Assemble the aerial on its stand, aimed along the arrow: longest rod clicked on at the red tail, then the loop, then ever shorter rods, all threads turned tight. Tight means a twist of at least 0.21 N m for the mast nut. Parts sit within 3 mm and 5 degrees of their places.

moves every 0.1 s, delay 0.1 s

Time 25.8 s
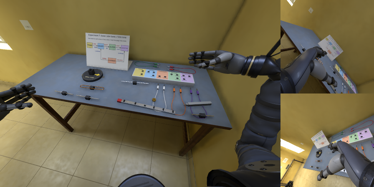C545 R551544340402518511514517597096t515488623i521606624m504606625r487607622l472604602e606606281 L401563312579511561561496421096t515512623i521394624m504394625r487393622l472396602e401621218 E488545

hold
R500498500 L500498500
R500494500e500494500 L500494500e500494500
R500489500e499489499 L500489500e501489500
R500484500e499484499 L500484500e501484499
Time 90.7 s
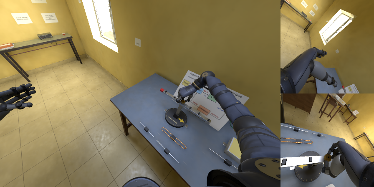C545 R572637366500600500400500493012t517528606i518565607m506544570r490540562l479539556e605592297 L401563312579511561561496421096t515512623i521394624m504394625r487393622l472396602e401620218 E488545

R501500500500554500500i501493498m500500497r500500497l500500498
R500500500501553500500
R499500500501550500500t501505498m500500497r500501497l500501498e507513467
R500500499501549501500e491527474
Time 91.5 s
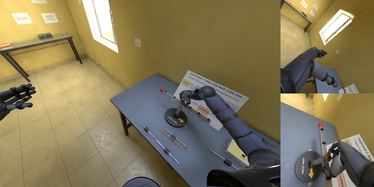C545 R573636366499600500502500600012t517528606i518565608m506545563r490541557l478541551e608608272 L401563312579511561561496421096t515512623i521394624m504394625r487393622l472396602e401620218 E488545

R500500500500554499500t501505498r500502499l500501499
R499500500500554499500
R499500500499553499500
R499500499499548499500
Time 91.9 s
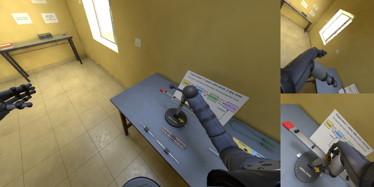C545 R573636366499600501574500567012t517528606i518565608m506545563r490543556l478542551e589618281 L401563312579511561562496421096t515512623i521394624m504394625r487393622l472396602e401620218 E488545

R499499499499528499500
R499499500499509499500
hold
hold
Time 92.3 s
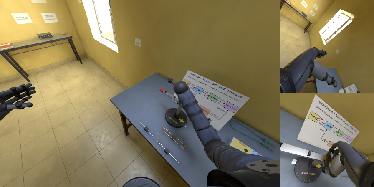C545 R573636366500600500589500547012t517528606i518565608m506545563r490543556l478542551e582618285 L401563312579511561561496421096t515512623i521394624m504394625r487393622l472396602e401620218 E488545

R500500500t501503499i501495498
R500500500500497500500t500501500i500498500
R500500500500480500500t500499500i500501500
R501501500500462500500t500498500i500502500e536494479
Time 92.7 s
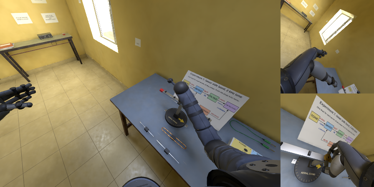C545 R573636366500600500585500552013t517528607i517566609m506545563r490543556l478542551e582618285 L401563312579511561561496421096t515512623i521394624m504394625r487393622l472396602e401620218 E488545

R501501500500455501500t499496500i500503499
R501500500500453501500t499495501i500504500
R501500500500452500500t499496500
R499500501500453500500t500499500i500502500m500499504r500499502l501498502
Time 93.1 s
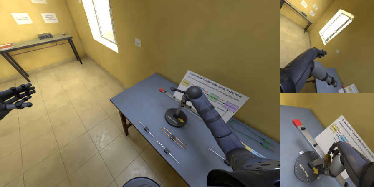C545 R573636366500600500533500594019t517523607i517569608m506545563r490543556l478542551e598614276 L401562312579511561561496421096t515512623i521394624m504394625r487393622l472396602e401620218 E488545

R499500501500453501500t500501499m500500506r500498506l501497503
R499499500500452501500m500500506r500499505l501498506
R500499500501453501500m500500506r500499503l500499504
R501500501501453501500m500499505r500500502
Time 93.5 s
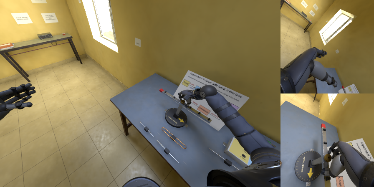C545 R573636366501600499463501593019t517523606i517571608m506544569r490541561l479539555e613603272 L401563312579511561561496421096t515512623i521394624m504394625r487393622l472396602e401620218 E488545

R500500501500453501500m500499504r500500502l500500502e500487520
R499499501500453501500r500500502
R498500501500453501500m500500501r500500502
R499500500500453500500t501504500i500495499r500499503l501500502
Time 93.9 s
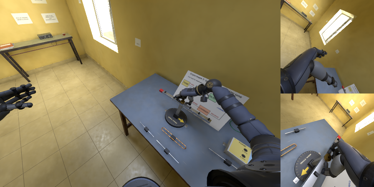C545 R572637366500600500411500545018t517523606i517571608m506543574r490541563l478539557e614596281 L401563312579511561561496421096t515512623i521394624m504394625r487393622l472396602e401621218 E488545

R500499500500453500500t501505500
R500499500500453500500i500495500l500500502
R499500500500453500500t500501500i501496500r500500501l500500501
R499500499500456500500t499499499i500498499
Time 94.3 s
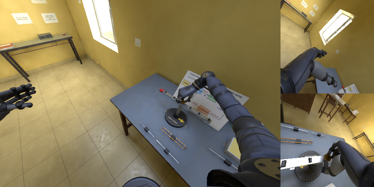C545 R572637366500600500403500475013t518527607i517567608m506543574r490540566l479539559e605593297 L401563312579511561562496421096t515512623i521394624m504394625r487393622l472396602e401621218 E488545

R499499499500473500500t499502499i501496498m500500498r500501498l500500498
R500500500500495500500t500505498i501495497m500500497r500500497l501500497e500495504
R502500500500521499500m500500497e518500485
R502500500500543500500t500506498i501494498m500500497r500500497l501501497
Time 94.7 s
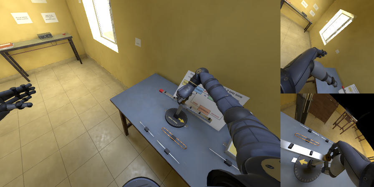C545 R572636366500600500413500451012t517527606i518565607m506543572r490540564l479539557e599588305 L401563312579511561561496421096t515512623i521394624m504394625r487393622l472396602e402620218 E488545

R502500499500552500500m500500497r500500497
R502499499500553500500m500500497l500500498e530511455
R501500500501554500500m500500497r500500497l500500498
R500500501501554500500
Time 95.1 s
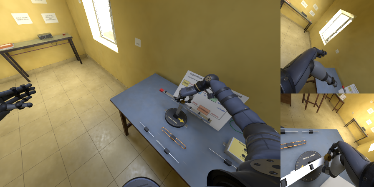C545 R573637366501600499406501535011t517528606i518565607m506543568r490540560l479540555e614593285 L401563312579511561561496421096t515512623i521394624m504394625r487393622l472396602e401620218 E488545

R499499500501552501500i501493498m500500497r500501497l500501498e511511465
R500499499501551501500e490532470
R501500500501551500500e480537478
R501500500500551500500t502505498m500501498r499501498l500501498
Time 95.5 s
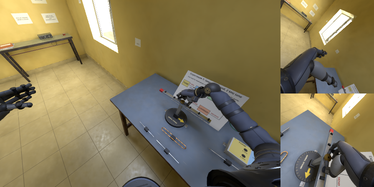C545 R573637366500600500458500591011t517528606i518565608m506543565r490541558l479541553e613603273 L401563312579511561561496421096t515512623i521394624m504394625r487393622l472396602e401620218 E488545

R500500500500551500500
R501500500500553499500
R501500500500554499500
R500500500500553499500m500501499r500502499
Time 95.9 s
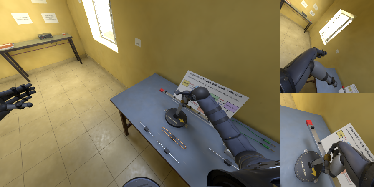C545 R573637366499600500526500597012t518528606i518565608m506544563r490542556l478542551e604611273 L401563312579511561561496421096t515512623i521394624m504394625r487393622l472396602e401620218 E488545

R499500500500553499500
R499499499499552499500t500504498i500495498r500501500
R499499499499535499500t500502499i500498499r500499500
R499500500t500499500i500501500m500499501
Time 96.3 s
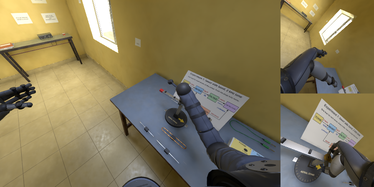C545 R573636366499600501585500552012t518528606i517565608m506545562r490543556l478542551e584619283 L401563312579511561562496421096t515512623i521394624m504394625r487393622l472396602e401620218 E488545

R501500500500485500500t500498500i500502500r500499500
R502500499500461500500t500496500i500502500
R502501499499449500500t500496500i500503500
R501500500500447500500
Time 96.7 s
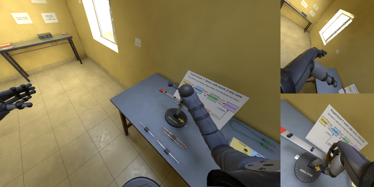C545 R573637366500600500556500583017t518524606i517568608m506544563r490542556l478542551e592617277 L401563312579511561561496421096t515512623i521394624m504394625r487393622l472396602e401620218 E488545

R499499501500446500500m500500502r500499502l500499501
R498499501500446501500m500499505r500498503l500499504
R499499501501447501500t499500500m500500506r500499505l500499503
R500499501501449501500m500500506l501499505
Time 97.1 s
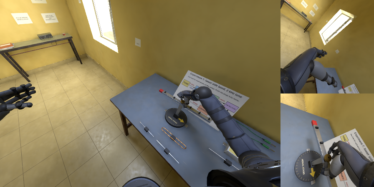C545 R573637366501600499479501598019t518523606i517570608m506544568r490540559l478540554e610606272 L401563312579511561561496421096t515512623i521394624m504394625r487393622l472396602e401620218 E488545

R501500500500450501500m500500506r500500503l500500503
R500499501500449501500r500501504l500500503
R499499502501448501500l500500502e495489528
R499499501501448501500t500501500i500499500m500500501r500500504l501499503
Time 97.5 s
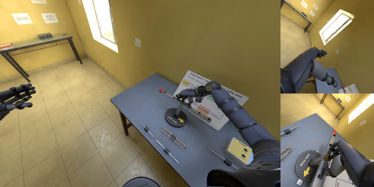C545 R573637366501600499422501563019t517523606i517570608m506544573r490541563l478540557e614598277 L401563312579511561561496421096t515512623i521394624m504394625r487393622l472396602e401620218 E488545

R498499500500447501500t500505500i500495500
R499499500500447501500
R499499500500447500500i500495500
R499500500501447500500t500498500i500499499
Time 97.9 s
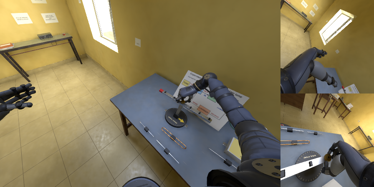C545 R572637366499600500401499487014t517527607i517567608m506544574r490540566l479539560e606594294 L401563312579511561562496421096t515512623i521394624m504394625r487393622l472396602e401620218 E488545

R499499500500461500500t500501499i501497498m500500499r500500499l500500499
R500499499t500503498i501495497m500500497r500500497l500500497
R501500499500511499500t500506498i501494498l501500497e511498492
R502500499500535499500m500500497r500500497
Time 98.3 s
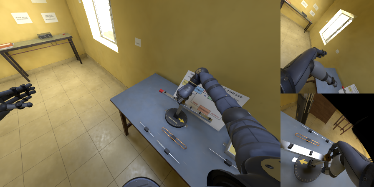C545 R572637366500600500412500453012t517527606i518565607m506544571r490540564l479539557e600589304 L401563312579511561561496421096t515512623i521394624m504394625r487393622l472396602e402620218 E488545

R502500499500549500500t501506498i501494498m500500497r500500497l501501498
R502500500501553501500i501494498m500500497l500500498
R502500500500554500500m500500497r500500497l500500498
R501500500500554500500m500500497r500500497l500500498e525505457
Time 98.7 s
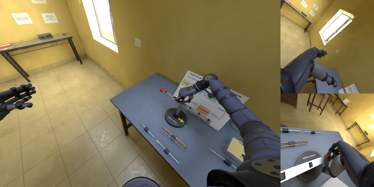C545 R572637366500600500401500517011t517528606i518565607m507544568r490540561l479540555e609593292 L401563312579511561561496421096t515512623i521394624m504394625r487393622l472396602e401621218 E488545

R500500500501553501500e516509462
R499499500501551501500m500500497r500501497l500501498e497526467
R500500499501552500500e481537474
R501500499500553500500
